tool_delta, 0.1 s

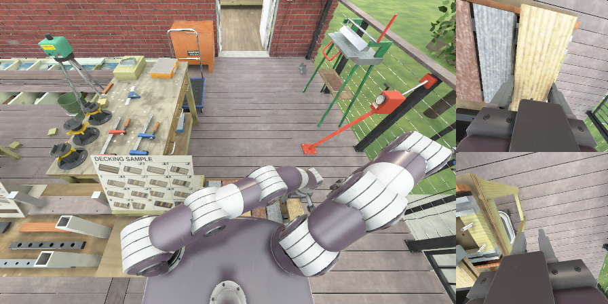R 508 780 274, 1 100 1, 100 -1 0, 28. L 307 781 269, 0 100 0, 100 0 1, 68. Base. Head 0 55. Camera 881, 0 82 57, 100 0 0

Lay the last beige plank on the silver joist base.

R501500501500500500500 L501500499500500500490 B500500500 E500500
